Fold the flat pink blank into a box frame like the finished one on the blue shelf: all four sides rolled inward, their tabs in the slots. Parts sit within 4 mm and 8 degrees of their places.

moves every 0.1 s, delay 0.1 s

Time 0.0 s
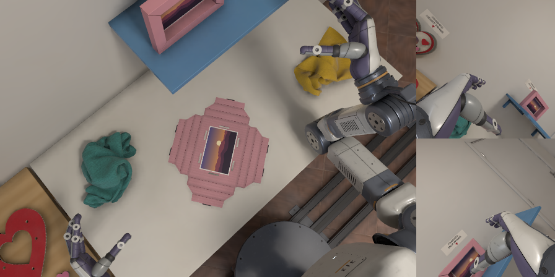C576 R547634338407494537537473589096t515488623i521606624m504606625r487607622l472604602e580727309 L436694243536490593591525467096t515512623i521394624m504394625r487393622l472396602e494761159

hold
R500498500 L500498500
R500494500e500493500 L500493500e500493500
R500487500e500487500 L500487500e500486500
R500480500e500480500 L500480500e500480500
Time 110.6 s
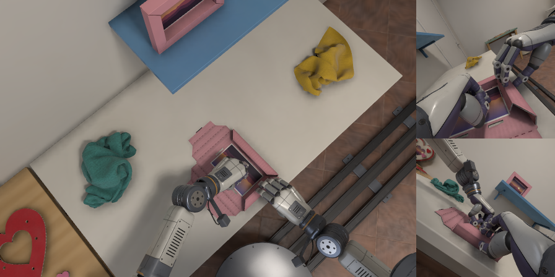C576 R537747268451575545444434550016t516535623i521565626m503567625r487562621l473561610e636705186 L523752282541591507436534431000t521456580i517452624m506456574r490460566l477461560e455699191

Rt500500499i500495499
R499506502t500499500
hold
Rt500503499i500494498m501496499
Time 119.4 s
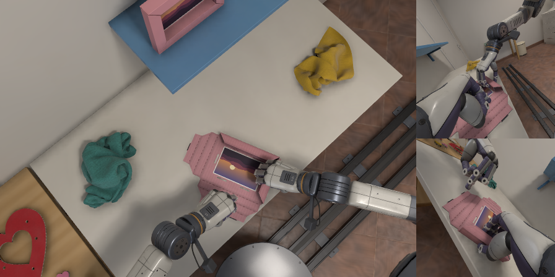C576 R540750277484598506407483532023t516529624i521567625m504567625r487566621l473565609e650697244 L513736256540591506437533430000t521456580i517453624m506456574r490460566l477461560e434689170

R503500506500489500500 L506501500
R503500506500489500500 L506501500
R503500507500489500500 L507501500
R503500508500489500500 L507501500
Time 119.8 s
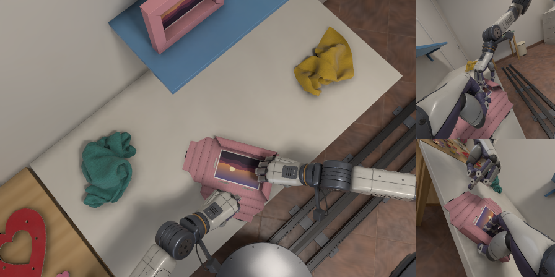C576 R542750279483598504403483517023t516529624i521567625m504567625r487566621l473565609e651687257 L516736256540591506437533430000t521456580i517453624m506456574r490460566l477461560e434689171

R503501507499489500500t498509498m500498499r501499500 L506501500500501500500
R503500507499489500500 L506501500
R503500507500489500500 L506501500
R502501508500490500500 L506501500
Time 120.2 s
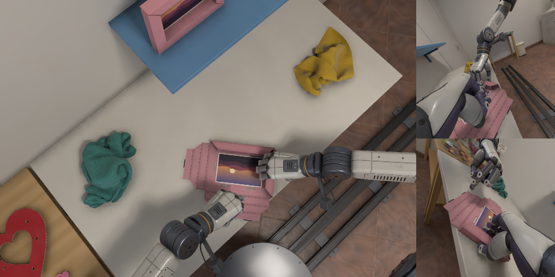C576 R543750282483599500402483503023t516529624i521567625m504567625r488566622l473565609e649675270 L518737256540591506436533430000t521456580i517453624m506456574r490460566l477461560e435690172

R501501508500490500500 L506501500
R501501507500489500500 L507501500
R501500507500489500500 L507501500
R500500507500489500500 L507501500
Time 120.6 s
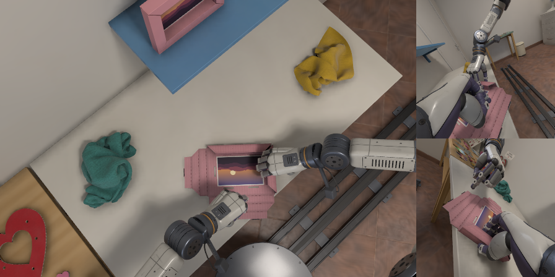C576 R544750285483599498402483489023t516529624i521567625m504567625r488566622l473565609e647670276 L521737256540591506436533430000t521456580i517453624m506456574r490460566l477461560e436690173

R499500507500489500500 L506501500
R499500507500489500500 L506501500
R499500507500489500500 L506502500
R499500507500489500500 L506502500
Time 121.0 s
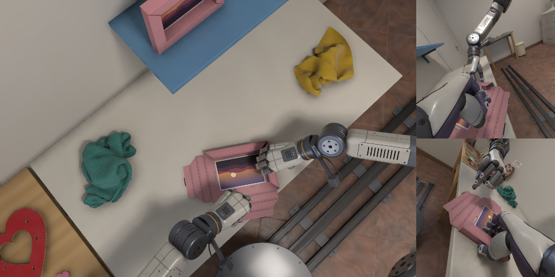C576 R544750288484599496405483474023t515529624i521567625m504567625r488566622l473565609e645674276 L523738256540591506436533430000t521456580i517453624m506456574r490460566l477461560e437691174

R498500506500489500500 L506501500
R498500507500489500500 L506501500e501499504
R498500507500489500500 L507501499
R498501506500489500500 L506501500
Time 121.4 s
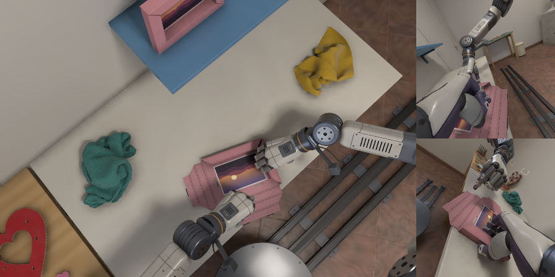C576 R543750290484599493410483460023t515529624i521567625m504567625r488567622l473565609e642679276 L526738256540591506436533430000t521456580i517453624m506456574r490460566l477461560e438691175

R498501506500489500500 L506501500
R497500506500489500500 L506501500
R497500507500489500500 L507501500500501500500
R496500506500489500500 L507501500
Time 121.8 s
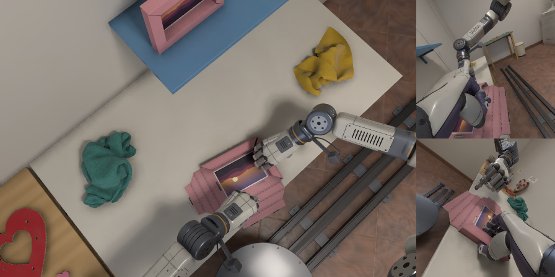C576 R542750293485599491417483447023t515529624i521567625m504567625r488567622l473565609e637683277 L528739256540591506436533430000t521456580i517453624m506456574r490460566l477461560e439692176

R497500506500490500500 L506501500
R496500505500490500500 L506501499
R497500505500490500500 L506501499
R496501504500491500500 L506501500
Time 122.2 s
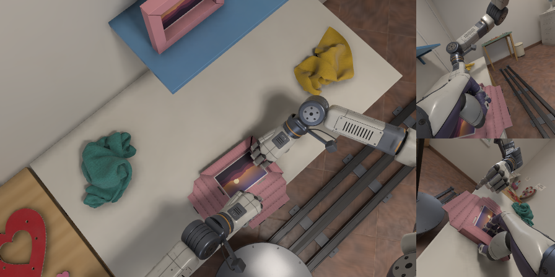C576 R541750295487598489425483436023t515529624i521567625m504567625r488567622l473565609e632687279 L531739256540591506435533431000t521456580i517453624m506456574r490460566l477461560e440692178

R498500503500494500500 L504501500
hold
L501500500
hold
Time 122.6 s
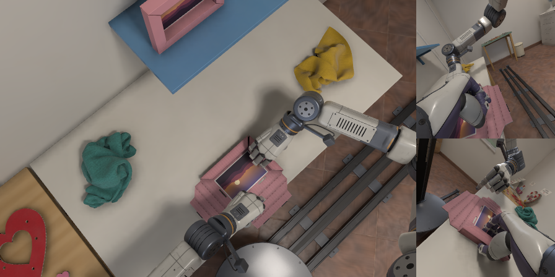C576 R540750296487598488430483431023t515529624i521567625m504567625r488567622l473565609e628689281 L532739256540591505436533431000t521456580i517453624m506456574r490460566l477461560e441693178

hold
hold
Rt501509498
R500500499
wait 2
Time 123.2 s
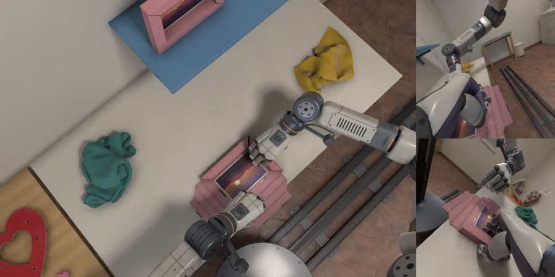C576 R540750295487598488430483431023t516529624i521567625m504567625r488567622l473565609e628689281 L532739256540591506436533431000t521456580i517453624m506456574r490460566l477461560e441693178

hold
R501500498t500513496i499493498m500497498r500497499
R503500497500501500500t502524491i499487496m500494497r500496499
Rt503534486i499481494m500491497r500495499
Rt502525491i500486496m500493498r500496499
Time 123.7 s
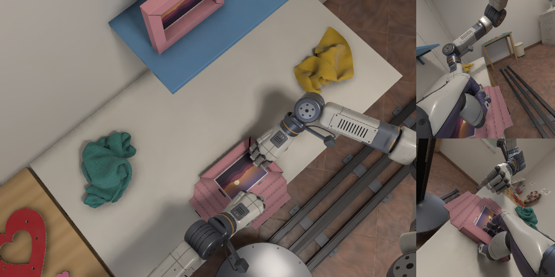C576 R541750295487599488429483431021t516530624i521567625m504567624r488566621l473565609e629689280 L532739256540591506436533431000t521456580i517453624m506456574r490460566l477461560e441693178

Rt500508498i500495499m500498500r500499500
Rt499497500i500501500m500502500r500502500l500501500
Rt499495500i500503500m500504500r500504500l500504500
Rt499494500i500505500m500506500r500506500l500506500
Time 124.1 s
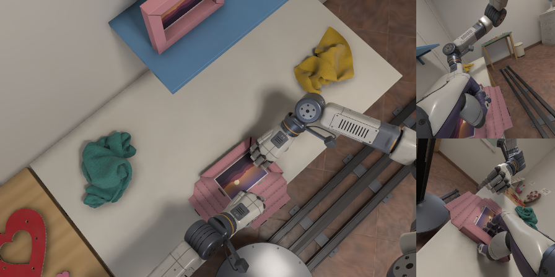C576 R541750295487599488429483432025t516528624i521568625m504568624r487567622l473566609e630688280 L532739256540591506436533431000t521456580i517453624m506456574r490460566l477461560e441693178

Rt499492500i500505500r500506500l500510500
Ri500503500l500507500
Rt500497500i500501500
Rm500500501
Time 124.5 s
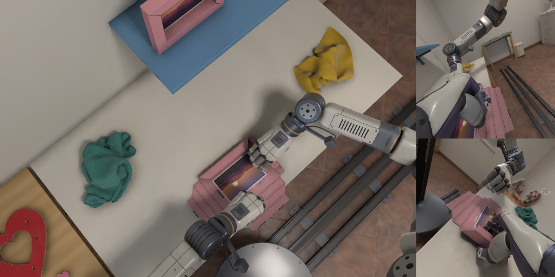C576 R541750295487598488429483432038t515521624i521574625m504573624r487573622l473575609e630688280 L532739256540591506436533431000t521456580i517453624m506456574r490460566l477461560e441693178

Re499507496
Re497515491
Re496520487
R500500500e495520487
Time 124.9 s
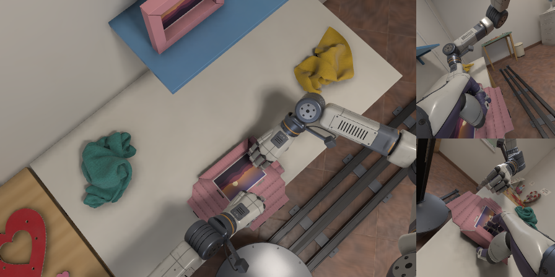C576 R541750295487598488429483431038t515520624i521574625m504573625r487574622l473576609e629691279 L532739256540591506436533431000t521456580i517453624m506456574r490460566l477461560e441693178

R500496500t500491501i500509500m500509500r500509500l500509500e494519487
R500485500t500489501i500511500m500511500r500511500l500511500e497511492
R501476498500503500500t500491500r500509500e506499496
R505475495499512501500e521490493
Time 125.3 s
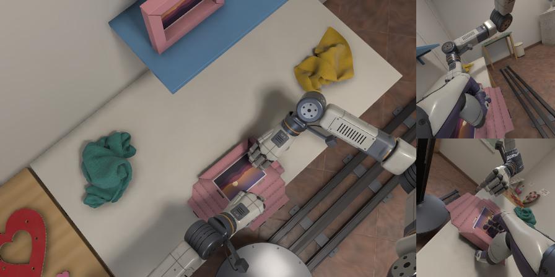C576 R541746295487598488429482432056t515512625i521583625m504582626r487583622l473585609e627698274 L532739256540591506436533431000t521456580i517453624m506456574r490460566l477461560e441693178

R508481490499521502500e534486484
R511487486499527502500e542484474 L501502501
R512491484499531503500 L502503502
R512493484499533503500 L503505502
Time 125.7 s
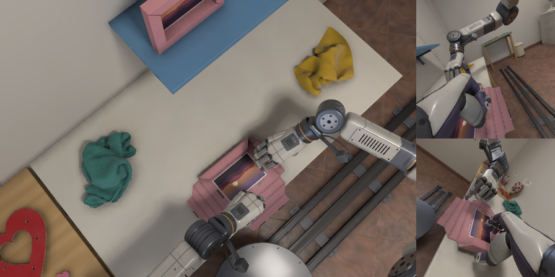C576 R544739291482598492413480455060t515509624i521584625m504584625r487585622l473587609e639693268 L533740256540591505436533431000t521456580i517453624m506456574r490460566l477461560e441693178

R512495484499533504500 L504505503
R511496483499532505500e529500446 L504505503
R511498481500531507500 L504505503
R511500479501531509500 L504506503
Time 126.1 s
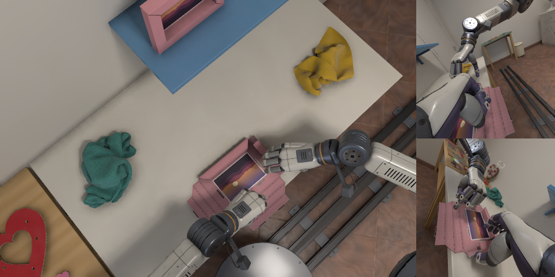C576 R548737285474597500403474498060t515509624i521584625m504584625r487585622l473587609e653689251 L534742257540591505436533431000t521456580i517453624m506456574r490460566l477461560e442694179

R511502478502531510500 L504506503
R511503478503531511500e488523394 L504506503
R510503477504529512500e478515393 L503506503
R509506476506526515500e485494412 L503506503
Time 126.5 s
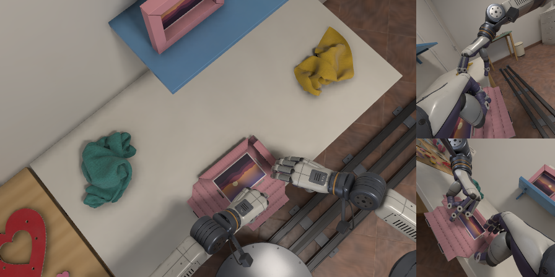C576 R552737277464592517415460536060t515509624i521584625m504584625r487585622l473587609e655696216 L536744258540591505436533431000t521456580i517453624m506456574r490460566l477461560e444696181

R508509476508521518500e506472453 L503505503
R509512478510515518500e526463502 L503505503
R510513481510511518500e529470531 L503504504
R509514483509509519500e520485538 L503504504
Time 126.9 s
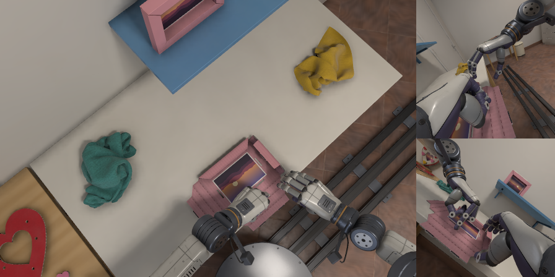C576 R554740268451579537439438549060t515509624i521584625m504584625r487585622l473587609e655689195 L537746259540591506436533431000t521456580i517453624m506456574r490460566l477461560e446697182

R507516484506507525500e506503536 L503504503
R505519487502506529500e495519530 L503506502
R503521492497505532500 L504506503
R499519499494504529500 L504505504
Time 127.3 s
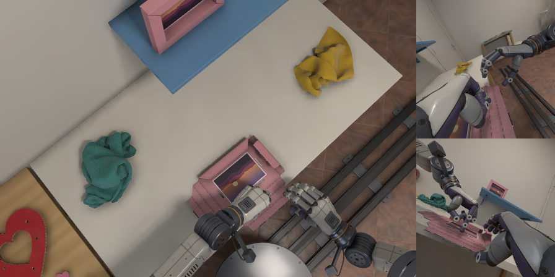C576 R556746262432556548469419550060t515509624i521584625m504584625r487585622l473587609e659688208 L538748260540591505436533431000t521456580i517453624m506456574r490460566l477461560e447698183

R492510505495502518500 L503504503
R488503508
R490499506 L501501500
R496499502500500500500
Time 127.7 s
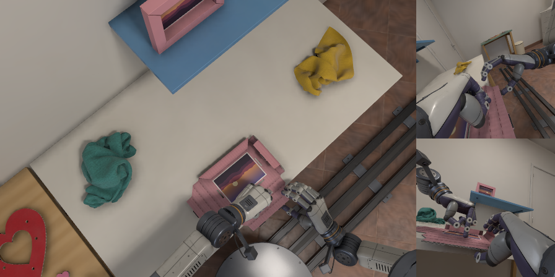C576 R553749264422542547488417555060t515509624i521584625m504584625r487585622l473587609e653698212 L539749261540591505436533431000t521456580i517453624m506456574r490460566l477461560e449699184

hold
hold
R496500497500502500500 L495506497500502500500
R491499494500504500500 L491513495500504500500
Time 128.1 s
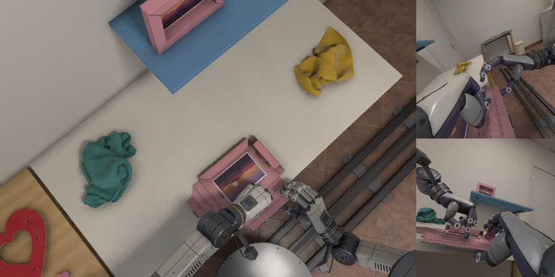C576 R553749264422542547488417555060t515509624i521584625m504584625r487585622l473587609e653698212 L539749261540591505435533431000t521456580i517453624m506456574r490460566l477461560e449699184

R492498494 L492520495
R496497497 L496521498
R500495500 L498521498
R500492502 L499520498i499498501
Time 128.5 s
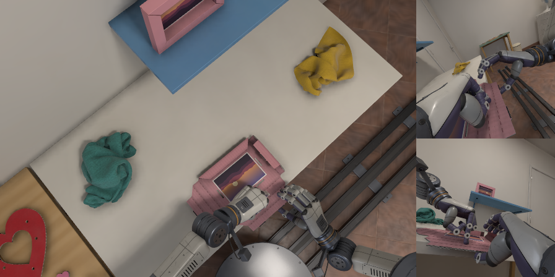C576 R550748262424542550490417555061t514508624i521584625m504584625r487585622l473587609e651700209 L537752260542590506434535434000t521456580i518453624m506456574r490460566l477461560e449700183

R499489504t501502500
R498488504 L499521497
R498489504t502507501 L499521497
R497489505t503510501 L500521496
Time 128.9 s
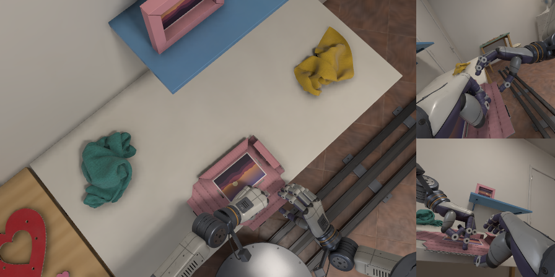C576 R550744262424542550490417555068t513502624i521584625m504584625r487585622l473587609e652698208 L537752260542590506434536434000t521456580i517453624m506456574r490460566l477461560e449700182

R496490507t504513501 Le504503501
R495491509t505517501 L501521496
R494493510t506519500
R493495511t506521500 L502522495
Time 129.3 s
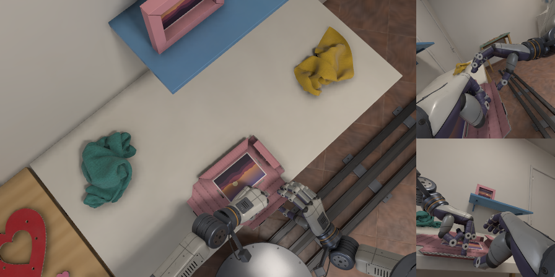C576 R549742264424543549489417555070t512499624i521584625m504584625r487585622l473587609e653697208 L537752260542590507434536434000t521456580i517452625m506456574r490460566l477461560e448699182

R493497511t506522500
R493499510t505521500
R495499508t505521499 L502521496
Rt504520499
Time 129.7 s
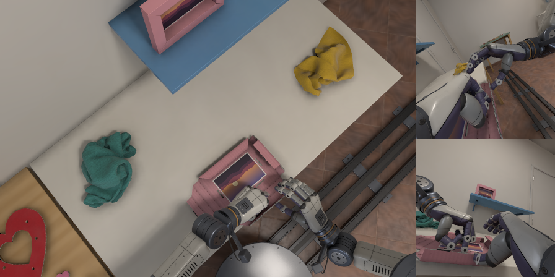C576 R547741266424543549489417555063t515506624i521584625m504584625r487585622l473587609e652698209 L537752260542590507434536434000t521456580i517452625m506456574r490460566l477461560e448699182

hold
Rt503518499
hold
Rt501512499
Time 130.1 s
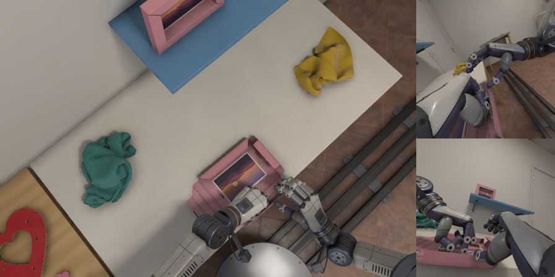C576 R547740266424543549489417555055t518514624i521584625m504584625r487585622l473587609e652698209 L537752260542590507434536434000t521456580i517452625m506456574r490460566l477461560e448699182

Rt500511499 Li500499500
Rt500510499 Li499500500
R500501502t499509499 Li500501500
R504502498t499508499 L501521497i500499500
R508506493t498506499 L500521498i500500499
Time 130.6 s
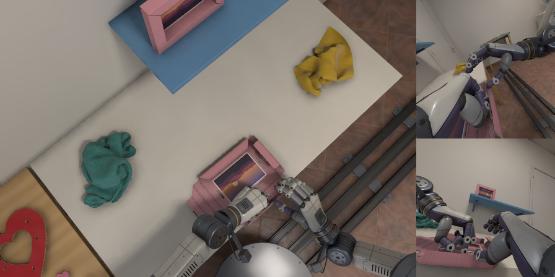C576 R547740266424542549490417555054t517515624i521584625m504584625r487585622l473587609e652698209 L537752260542590507434536434000t521456580i517452625m506456574r490460566l477461560e448699182

R511511489t498494500 L499521498i500501500
R510513487501500498500t499489501 L499519498i499496501
R508514485503500494500t499490501 L499515498
R506516481506500490500t499489501 L499509498496501501500i500498500
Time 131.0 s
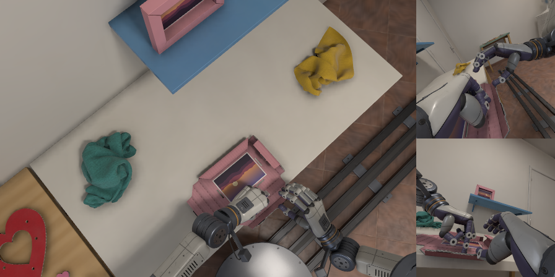C576 R550743262424542550490417554051t516518624i521584625m504584625r487585622l473587609e653697207 L537752260542590506434535434000t521456580i517452624m506456574r490460566l477461560e449699182

R504517478508500487500t499489500 L499500499496501500500i500502500
R500517474508499486500t500497500 L497495503494500498500
R496519469507499486500t500501500e494500483 L494493508493500496500i500504499
R494521472506499486500 L491495511491500493500
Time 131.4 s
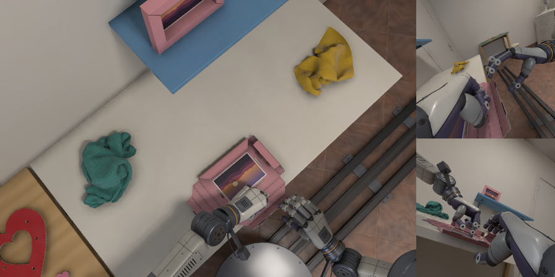C576 R552749253431549554476415546062t515507624i521584625m504584625r487585622l473587609e652696201 L537751260543590502434533433000t521456580i517451625m506456574r490460566l477461560e448699183

R495522483506500487500 L490502511488500490500i500499500e511506505
R495520496504500490500 L492510509488500490500i500499500e514510504
R492515503501501494500 L496518506e514512502
R491508505499501497500 L499520502498500498500e511511499
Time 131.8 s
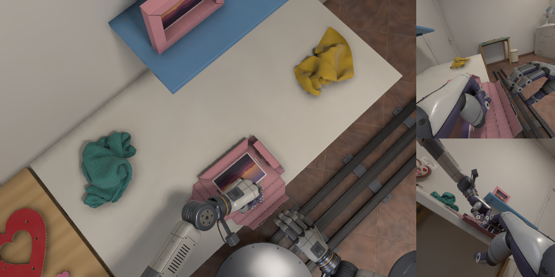C576 R550758246440555558461417540060t515509625i521584625m504584625r487585622l473587609e649698196 L534751264553584489437530428000t521456580i517452624m506456574r490460566l477461560e452701185

R493501504 L499520499i499496502
R495496506 L499521497i499495502
R494493509 L499522497i499496502
R493493511
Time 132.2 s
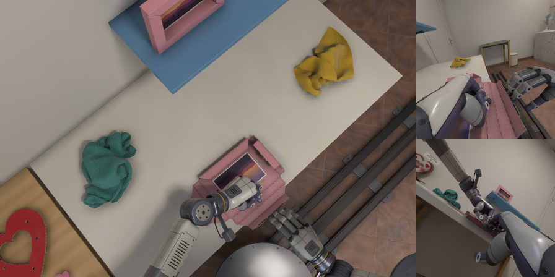C576 R548759247442557558460418540060t515509625i521584625m504584625r487584622l473587609e647699195 L534752265556582488438532428000t521456580i518456623m506456574r490460566l477461560e454703185

R492495512r500501500 L500522496i498495502
R492497512m500502500 Li498494502
R491499513 L500521496
R491502513 Li498493502
